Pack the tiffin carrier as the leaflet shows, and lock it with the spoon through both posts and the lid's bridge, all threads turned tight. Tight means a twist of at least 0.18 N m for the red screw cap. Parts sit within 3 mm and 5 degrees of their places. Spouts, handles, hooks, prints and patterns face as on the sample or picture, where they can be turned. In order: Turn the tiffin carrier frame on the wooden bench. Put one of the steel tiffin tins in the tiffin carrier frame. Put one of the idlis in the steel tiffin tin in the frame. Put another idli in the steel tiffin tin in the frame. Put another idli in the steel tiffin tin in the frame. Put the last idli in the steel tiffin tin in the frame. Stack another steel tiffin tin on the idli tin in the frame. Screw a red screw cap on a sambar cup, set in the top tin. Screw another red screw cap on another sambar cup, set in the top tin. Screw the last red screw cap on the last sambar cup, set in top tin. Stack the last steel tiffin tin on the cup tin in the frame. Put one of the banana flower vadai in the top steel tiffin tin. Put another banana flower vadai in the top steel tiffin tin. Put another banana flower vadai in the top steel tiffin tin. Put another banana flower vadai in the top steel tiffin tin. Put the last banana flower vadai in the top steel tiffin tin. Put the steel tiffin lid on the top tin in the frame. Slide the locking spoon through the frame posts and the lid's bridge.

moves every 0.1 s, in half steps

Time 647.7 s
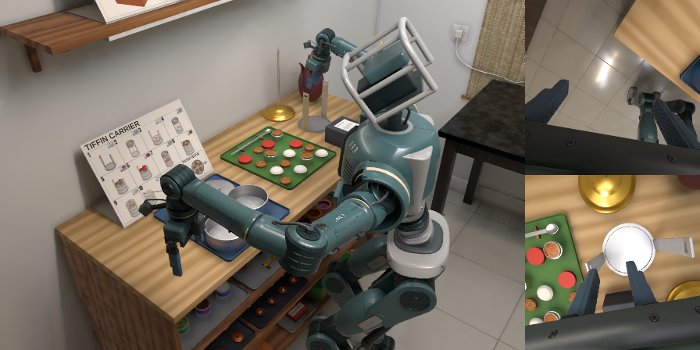C535 R547712718481597516564500577036e617683670 L453703463500600500531500595110e517664427

hold
hold
hold
R486500488500498500500
R472500476
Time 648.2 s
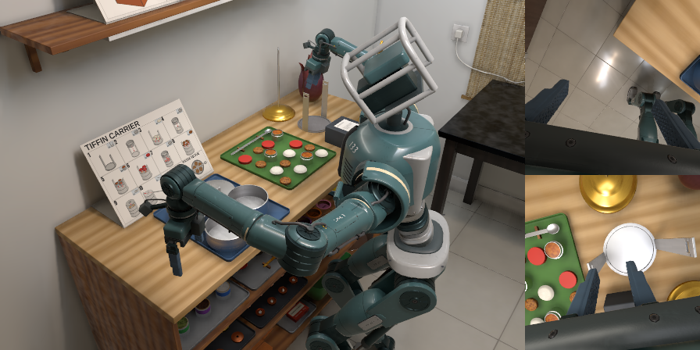C535 R546712717481597516564500577036e617682670 L453703463500600500531500595110e517664427

R468500472500496500500
R472500476500496500500
R483500485
R492500493
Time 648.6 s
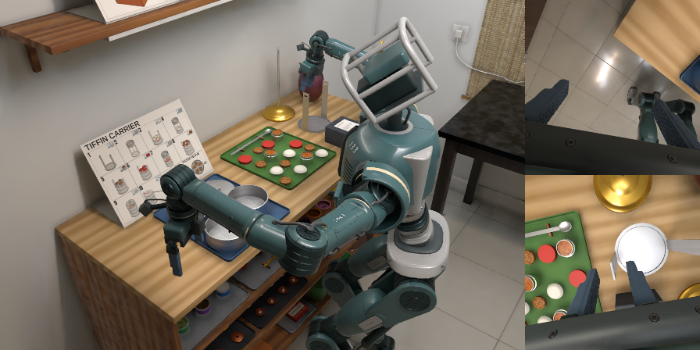C535 R540712712481597516562499578036e615681671 L453703463500600500531500595110e517664427

hold
hold
R501516502
R501536502
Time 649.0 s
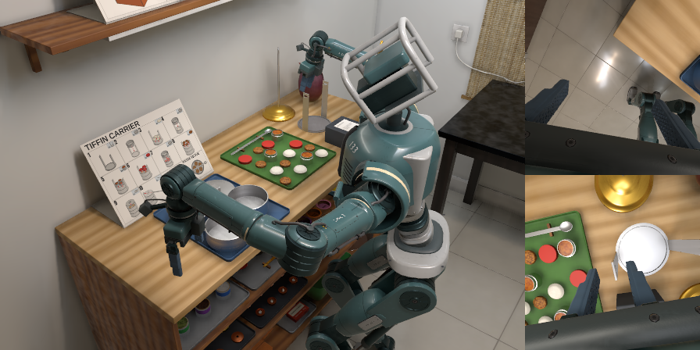C535 R540713712481597516562500578036e615681671 L453704463500600500531500595110e517664427

R500552500
R500554500
R500542500
R500528500
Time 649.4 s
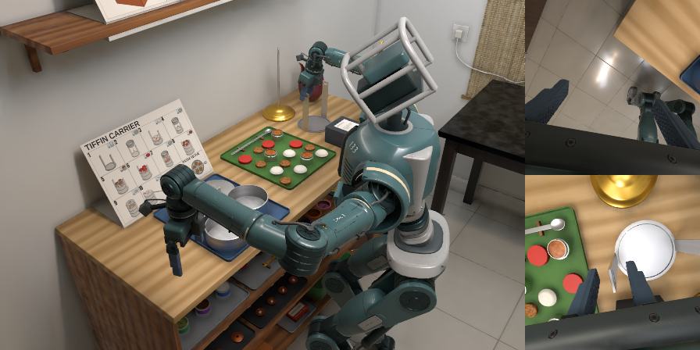C535 R540723712481597516562500578036e617683670 L453703463500600500531500595110e517664427

R500520500
R500516500500498500464
hold
hold
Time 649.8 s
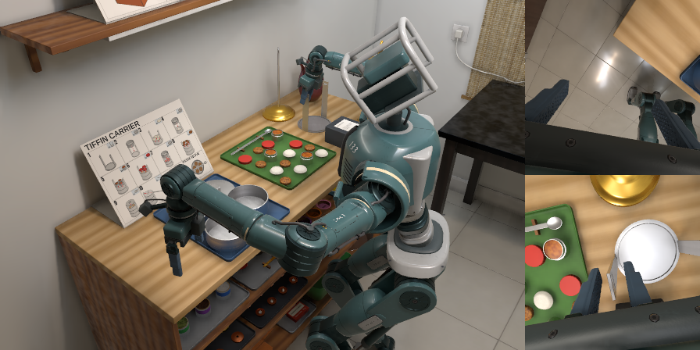C535 R540727712481597516562500579026e617684670 L453703463500600500531500595110e517664427

R500500500
hold
hold
R500496500
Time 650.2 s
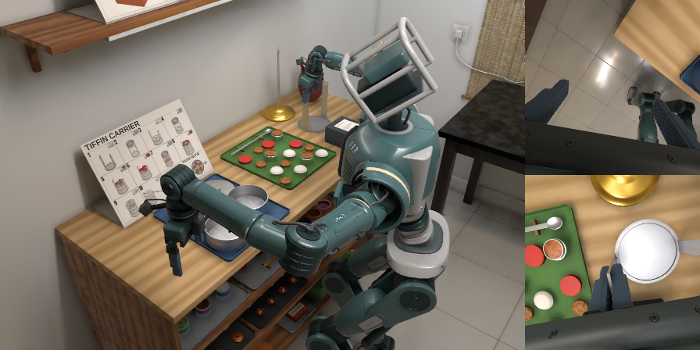C535 R540727712480597516562500579003e617684670 L453704463500600500531500595110e517664427

R500476500
R500446500500502500500
R498410501503506500500
R495388504503514498500
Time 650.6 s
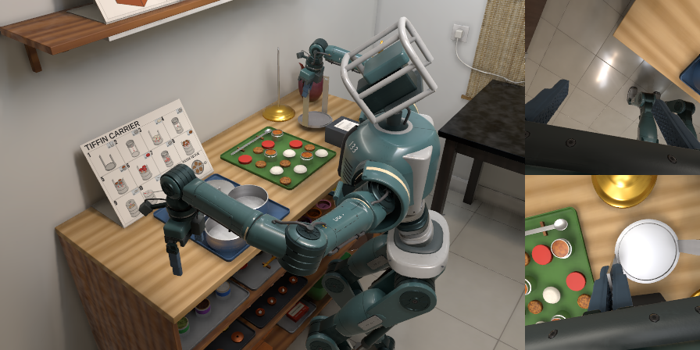C535 R540717712481597514564501577003e616682671 L453703463500600500531500595110e517664427

R490394510500532497500
R485414517498554497500e451442502
R483444521496564495500
R482466522499568496500
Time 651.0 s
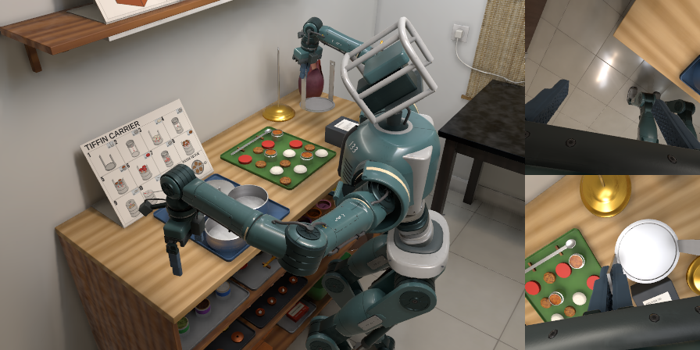C535 R538701715487598516583502555003e605671671 L453703463500600500531500595110e517664427

R480488520501568494500
R482494522504568495500
R483500521505566494500
R483502521507568492500
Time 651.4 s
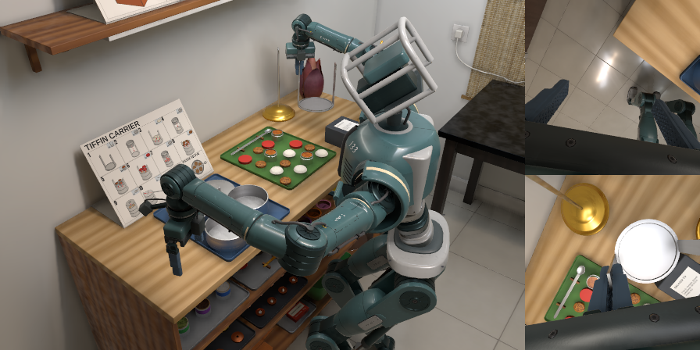C535 R534699720500598520600500501003e595665671 L453703463500600500531500595110e517664427

R482504519508568494500e440478488
R482504519508564494500e438482485
R487502515508552494500e443488486
R492500509506538495500e456492489
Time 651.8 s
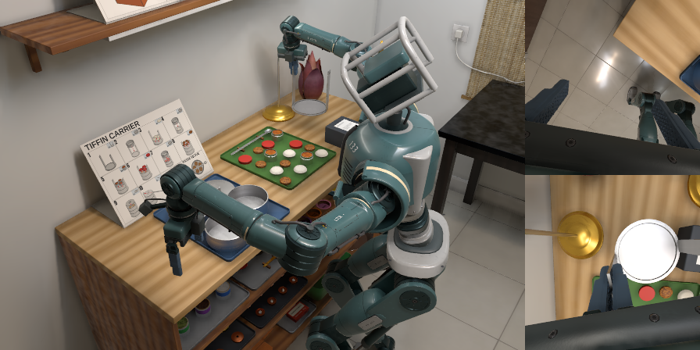C535 R530700724512597522590499456003e582662668 L453703463500600500531500595110e517664427

R497498502502520496500e475496491
hold
hold
R502496499498500497500
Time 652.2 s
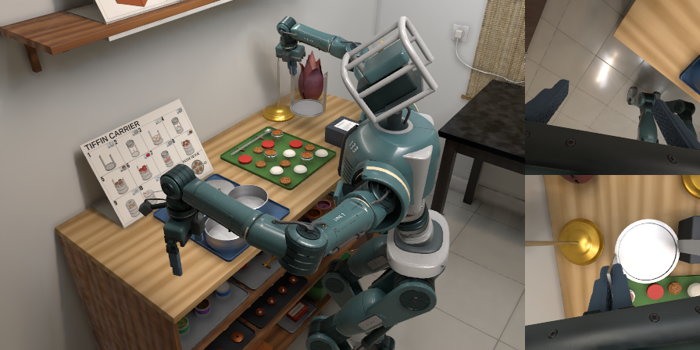C535 R529701725514596523585500448003e580662668 L453703463500600500531500595110e517664427

hold
hold
R502494496
hold
R503504498
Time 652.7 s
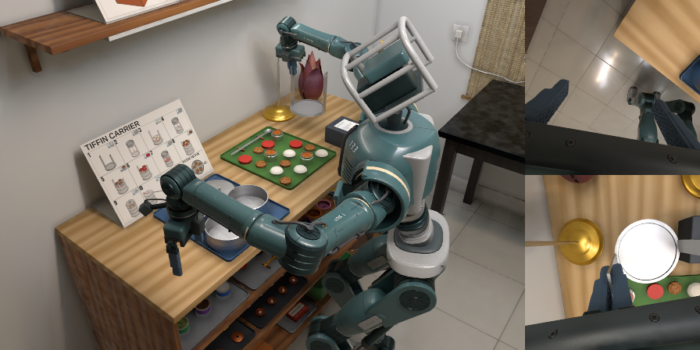C535 R529701725514596522585500448003e580662668 L453703463500600500531500595110e517664427

R506522501498502497500
R507538499
R506548498
R503552498
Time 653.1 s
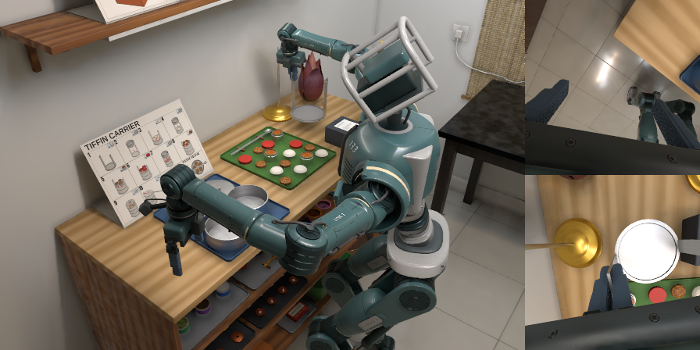C535 R530707726514596522585500447003e582665669 L453703463500600500531500595110e517664427

R500552497
R500550497
R503542498
R502532496
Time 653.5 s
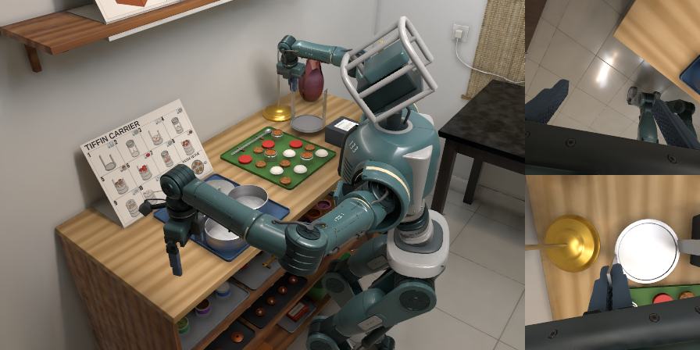C535 R530720726514596522585500447003e583669670 L453703463500600500531500595110e517664427

R502520496
R500514497
R502512499
R502512499500500500527
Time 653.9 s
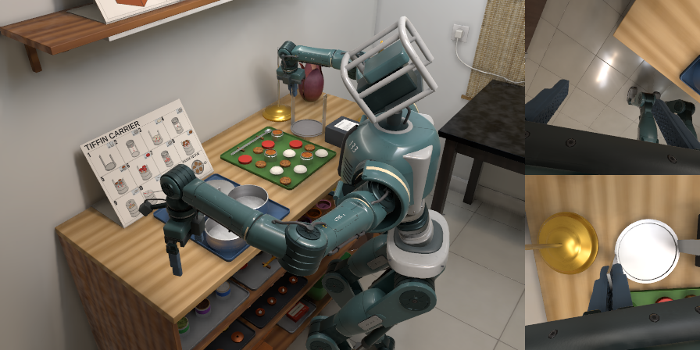C535 R530725726514596522585499447003e583671671 L453703463500600500531500595110e517664427

hold
hold
hold
hold
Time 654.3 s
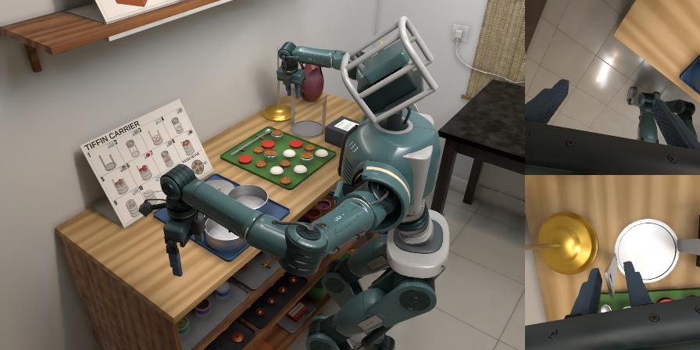C535 R530726726514596522585500447030e584671671 L453704463500600500531500595110e517664427

hold
hold
hold
R500476500
R500448500e498478494
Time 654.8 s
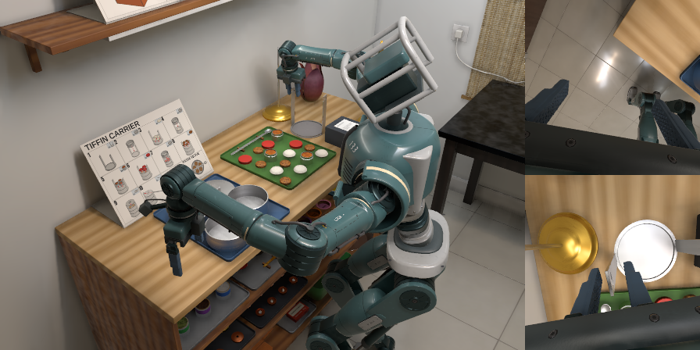C535 R530723726514596522585500447030e584671671 L453704463500600500531500595110e517664427

R499420498e493466491
R498408494500498500500
R493420475498490497500
R486446453495482496500
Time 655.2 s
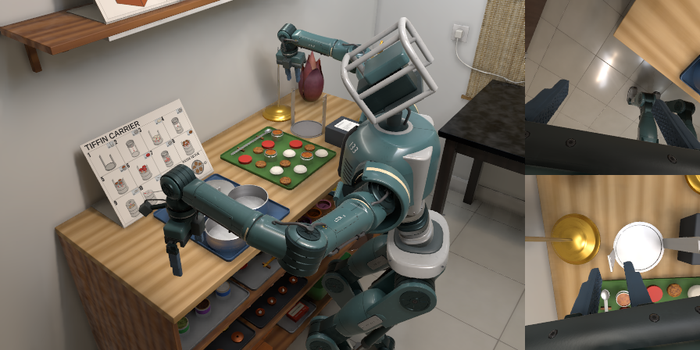C535 R529706722514597522587498451030e583664669 L453703463500600500531500595110e517664427

R477482424492472496500
R472512405492466496492
R469528398491464495500
R468530396489464496500
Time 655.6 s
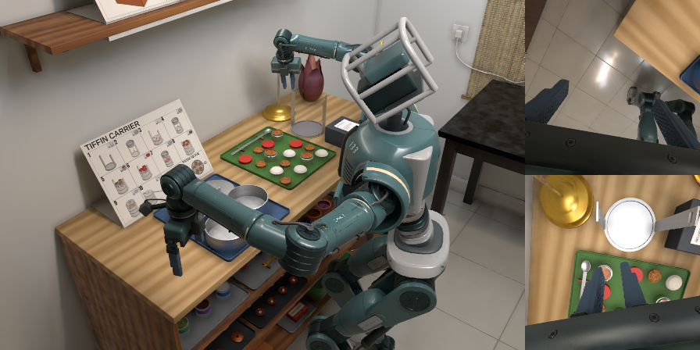C535 R524707705512597520596494471022e587664670 L453703463500600500531500595110e517664427

R469532398489464496500e503502500
R469532395490462497500e497498500
R469532395490462497500e489498499
R468534396489462499500
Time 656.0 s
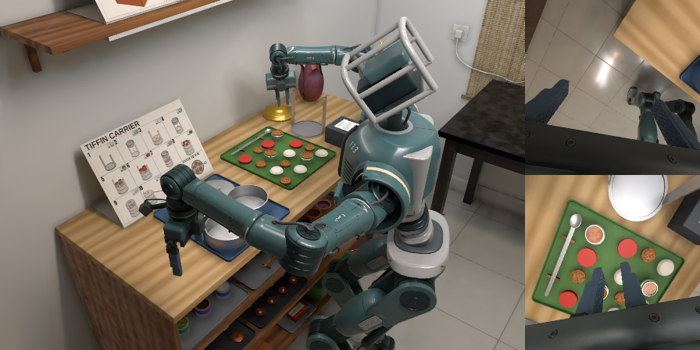C535 R517714682510598516600490499022e586664670 L453703463500600500531500595110e517664427

R469532398489462499500
R468530396490462497500
R468530396492462499500
R468532396492462499500e457492487
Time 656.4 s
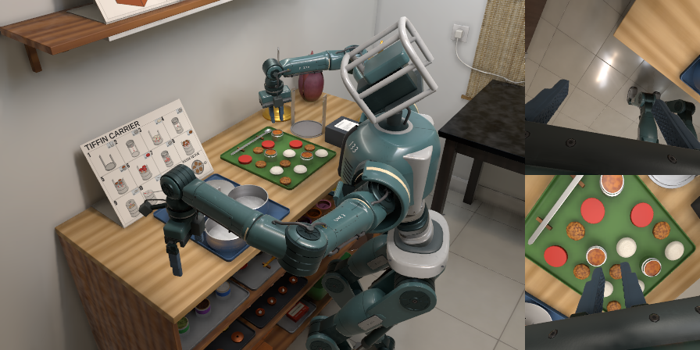C535 R510720660507599512596490527022e579664668 L453704463500600500531500595110e517664427

R469532398492462499500
R468530396492462499500
R468530396491462502500
R469530398491462502500
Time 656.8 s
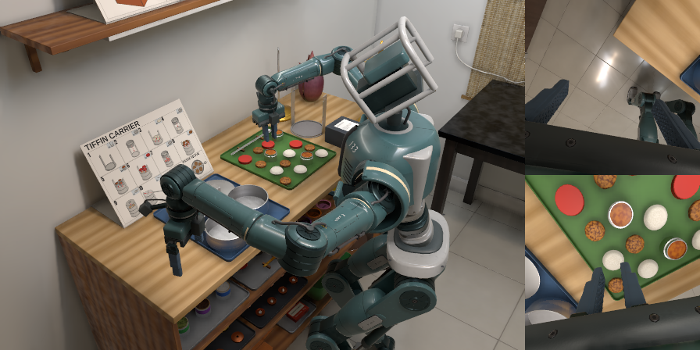C535 R502728636504600508582492557022e568663664 L453704463500600500531500595110e517664427

R469530398493462501500e438500469
R469530398494462502500e437498465
R469530398494462502500
R469530398494462502500
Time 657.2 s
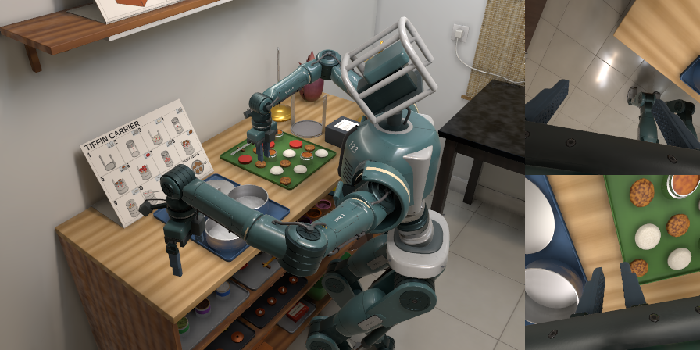C535 R496734613502600504562495578022e554664657 L453703463500600500531500595110e517664427

R470530399494462502500
R471528406494466502500
R477522424494472502500
R485514448497482502500
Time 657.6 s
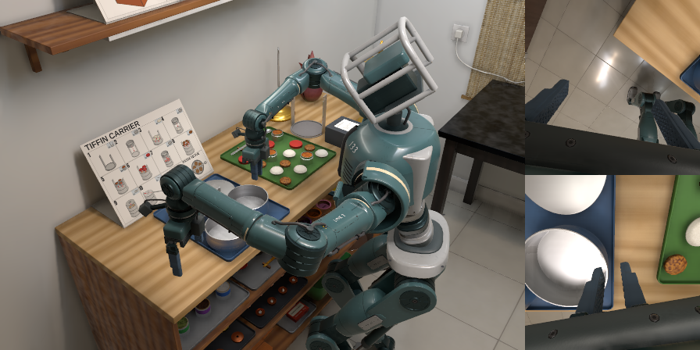C535 R490740595500600501543499590022e542667647 L453704463500600500531500595110e517664427

R493506475498490501500
R497502492
hold
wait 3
R501500502
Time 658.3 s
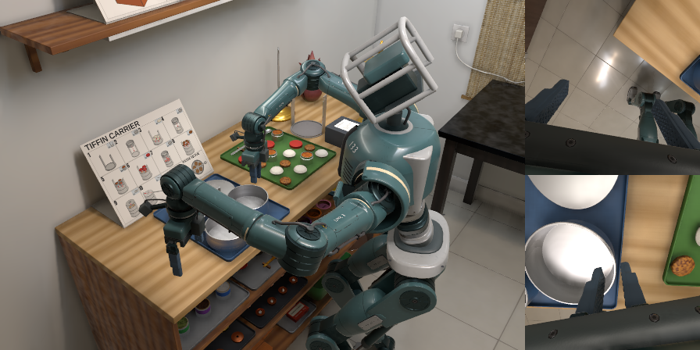C535 R490740593500600501540499592022e540668645 L453704463500600500531500595110e517664427

hold
hold
hold
R500516503
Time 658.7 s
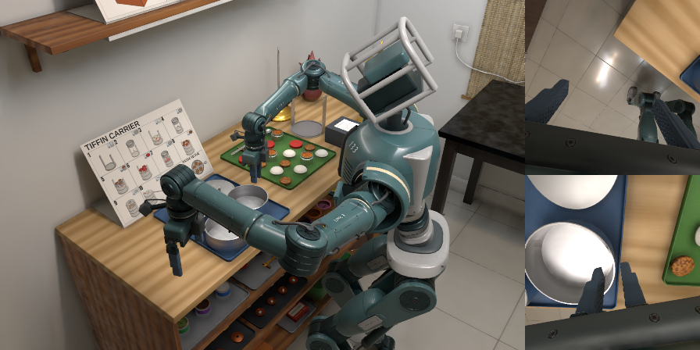C535 R490740594500600501540499592022e540668645 L453704463500600500531500595110e517664427

R498534504
R498546504
R501548502
R500540500
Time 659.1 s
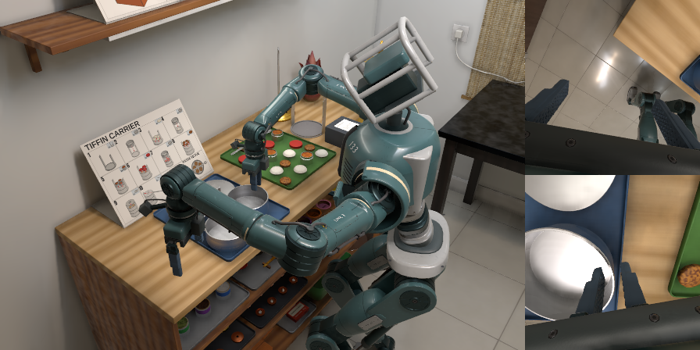C535 R490750594500600501540499592022e539672645 L453704463500600500531500595110e517664427

R500528500e494508495
R500518500
R500514500
R500510500
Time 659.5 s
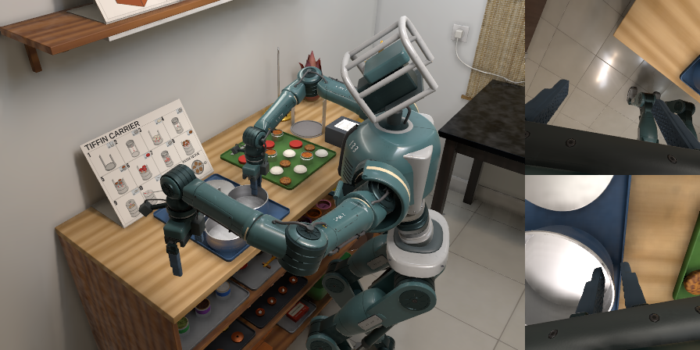C535 R490754594500600501540499592022e538674645 L453704463500600500531500595110e517664427

hold
hold
R500498500500500500478
hold
hold
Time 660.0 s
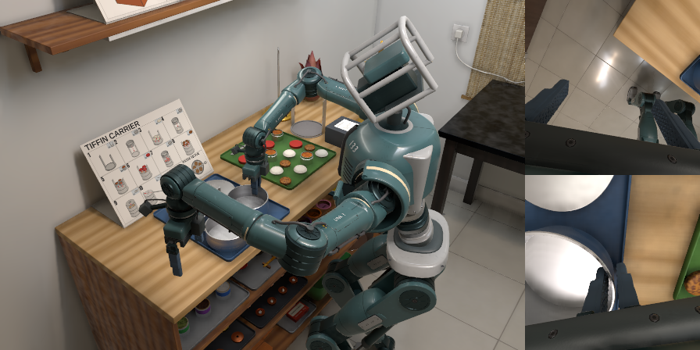C535 R490754594500600501540499592008e538674645 L453704463500600500531500595110e517664427

hold
R501498502
R505482509
R510462523
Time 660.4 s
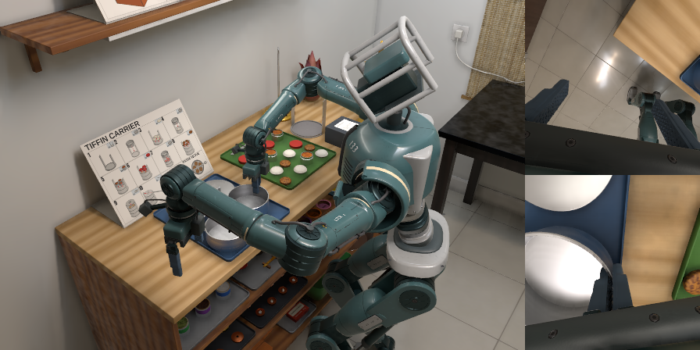C535 R490753595500600501540499592004e539674645 L453704463500600500531500595110e517664427

R522450548
R535448574498502501500
R542454587498504501500
R543458591500504500500
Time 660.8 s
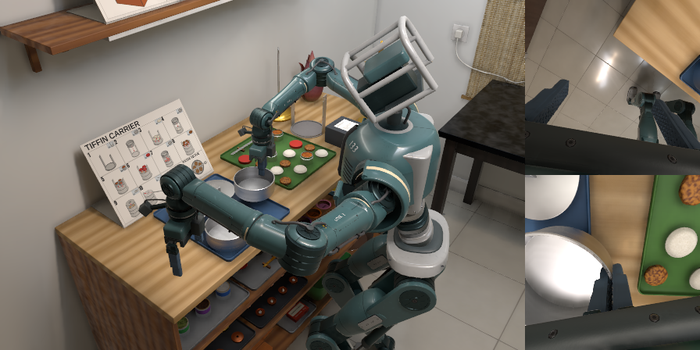C535 R496742609499600500542500591004e551669656 L453703463500600500531500595110e517664427

R544462593
R544466593500502500500e583492542
R544468593500504500500e584496536
R544468593e582502530
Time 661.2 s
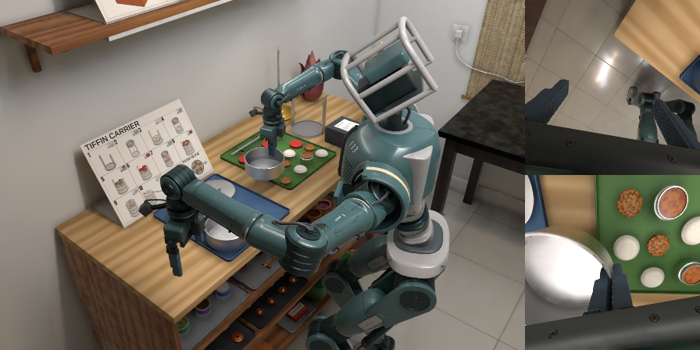C535 R505736626500600501543500590004e569668666 L453704463500600500531500595110e517664427

R545468594499502498500e581506526
R544468593500504500500
R544468595
R542468594500502500500
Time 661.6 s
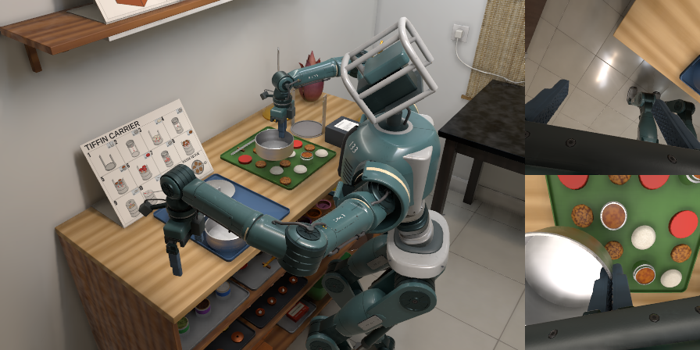C535 R516728649500600500545500589004e587670671 L453703463500600500531500595110e517664427

R544468593499504498500
R544468593
R544468593
R545468594500504500500
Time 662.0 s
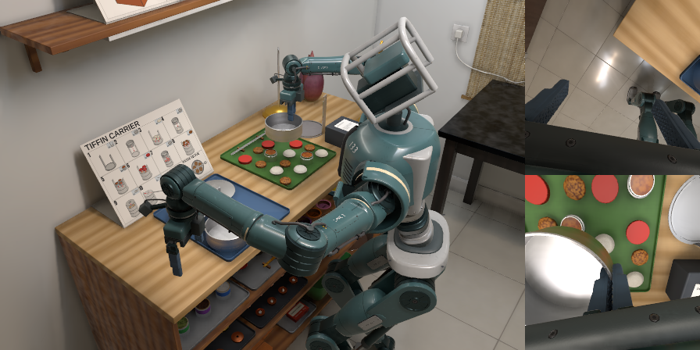C535 R525722668501600499547500588004e599674672 L453703463500600500531500595110e517664427

R542468594
R544468593
R544468593502502499500
R544468593503504500500
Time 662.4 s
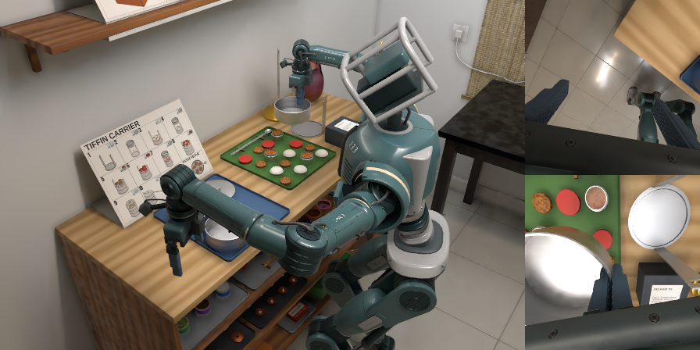C535 R535715688501600499548500588004e605676672 L453703463500600500531500595110e517664427

R542468594501504502500e510492497
R544468595500504500500
R542468594
R542472594500502500500
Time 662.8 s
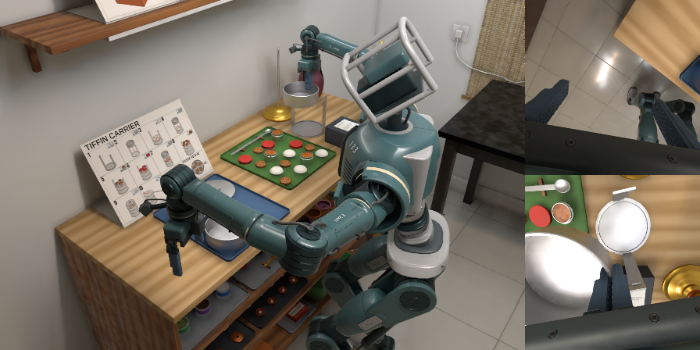C535 R543709706501600499551500586004e605674672 L453703463500600500531500595110e517664427

R542476594500504500500
R540482588
R530494568
R517506545
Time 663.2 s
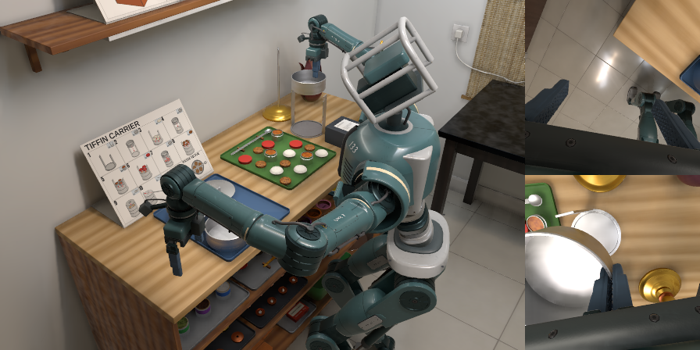C535 R553705726501600499552501585004e599670672 L453704463500600500531500595110e517664427

R506508521
hold
hold
R500498500
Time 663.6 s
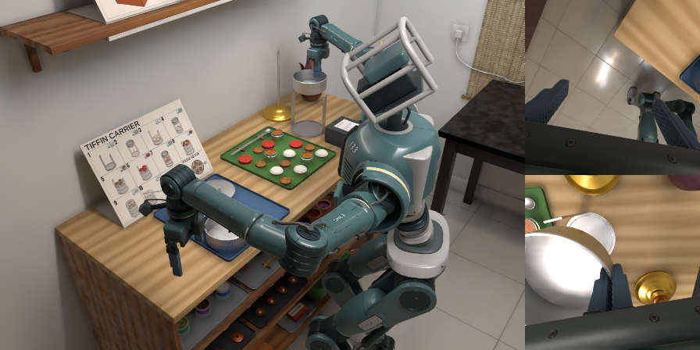C535 R554706729501600500552500585004e597670672 L453704463500600500531500595110e517664427

hold
R500502500
R497520500
R498542501
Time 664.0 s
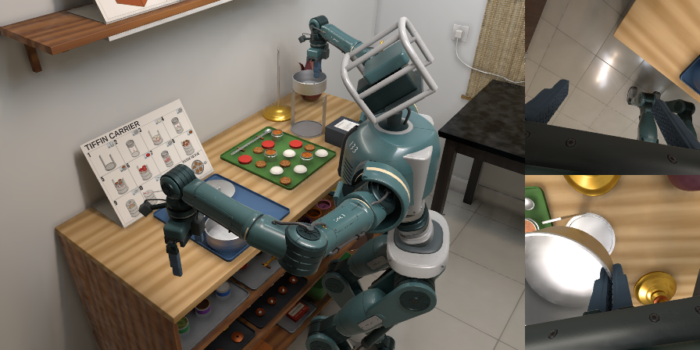C535 R554708729501600500552500585004e598671672 L453704463500600500531500595110e517664427

R498558501
R500566500
R500570500
R502570499
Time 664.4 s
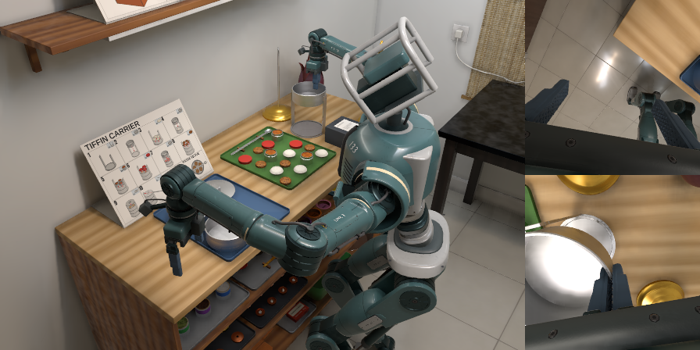C535 R554722730501600500552500585004e601676672 L453703463500600500531500595110e517664427

R502572499
R499570498
R500570500
R500568500
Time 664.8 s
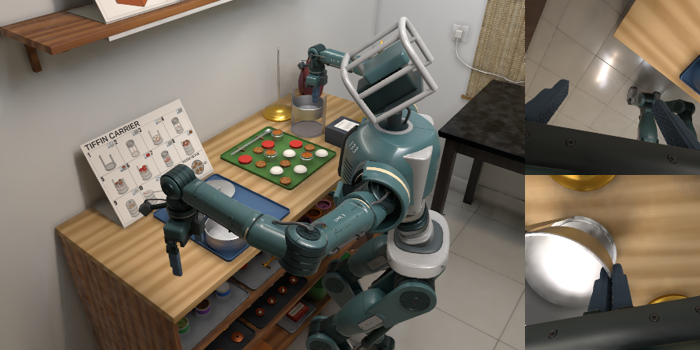C535 R554738729501600500552499585004e602680673 L453703463500600500531500595110e517664427

R500566500e496508498
R499560498e493504498
R500544500
R502530499
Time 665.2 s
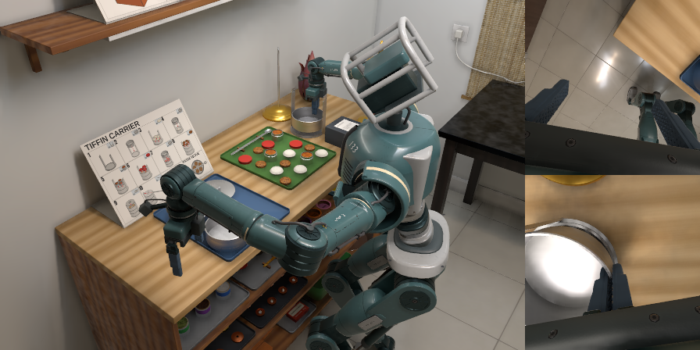C535 R554750730501600500552499585004e600681673 L453704463500600500531500595110e517664427

R500520500
R499516498500500500512
R500508500
hold
